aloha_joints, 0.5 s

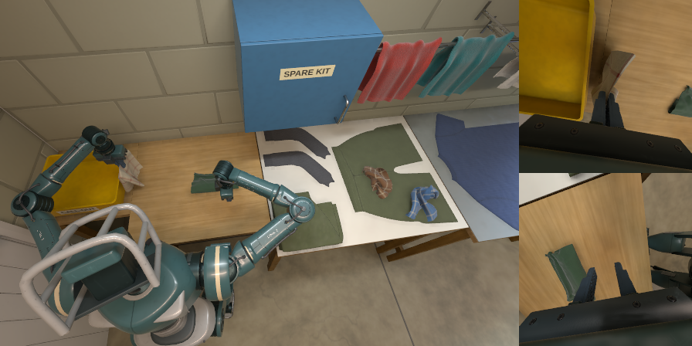R joints 107 62 -92 124 -76 96 -28, 361 -237 154, 0 0 -100, -100 -1 0, 33. L joints 100 39 -89 77 96 -100 39, 541 239 166, -1 1 -100, 1 -100 -1, 3. Torso joints 323. Base. Camera -57 -311 1080, 48 -6 -87, -9 -100 2
[1.747, 0.677, -1.545, 1.345, 1.675, -1.743, 0.684, 0.03, 1.863, 1.082, -1.604, 2.165, -1.332, 1.675, -0.482, 0.30, 0.323, 0.000, 0.000, 0.000]

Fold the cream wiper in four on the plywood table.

[1.747, 0.677, -1.545, 1.346, 1.676, -1.744, 0.684, 0.00, 1.863, 1.082, -1.604, 2.166, -1.332, 1.675, -0.482, 0.30, 0.323, 0.000, 0.000, 0.000]
